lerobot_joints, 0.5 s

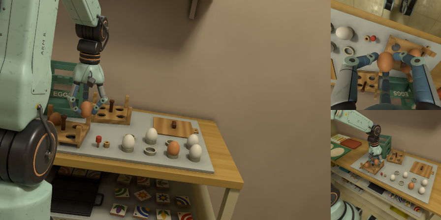R joints 10 -3 119 2 53 -85, 345 -64 132, 0 -1 -100, 28 96 -1, 37, tips 0 -27 146, 23 13 146, -23 13 146. Torso joints 209. Base. Camera -518 -192 488, 93 -13 -35, -7 -98 18
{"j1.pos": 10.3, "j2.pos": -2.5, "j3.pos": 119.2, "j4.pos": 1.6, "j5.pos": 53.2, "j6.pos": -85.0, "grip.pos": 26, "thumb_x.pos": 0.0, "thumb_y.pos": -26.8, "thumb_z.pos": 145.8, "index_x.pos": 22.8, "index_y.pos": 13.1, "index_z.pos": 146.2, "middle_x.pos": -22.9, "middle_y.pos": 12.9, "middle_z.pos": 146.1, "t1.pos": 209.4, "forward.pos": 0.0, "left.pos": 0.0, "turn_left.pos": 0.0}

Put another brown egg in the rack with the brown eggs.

{"j1.pos": 4.4, "j2.pos": 0.4, "j3.pos": 124.9, "j4.pos": 1.4, "j5.pos": 44.4, "j6.pos": -79.7, "grip.pos": 16, "thumb_x.pos": 0.0, "thumb_y.pos": -19.5, "thumb_z.pos": 143.3, "index_x.pos": 12.8, "index_y.pos": 6.1, "index_z.pos": 142.2, "middle_x.pos": -13.1, "middle_y.pos": 7.4, "middle_z.pos": 142.5, "t1.pos": 209.4, "forward.pos": 0.1, "left.pos": -0.1, "turn_left.pos": 0.0}
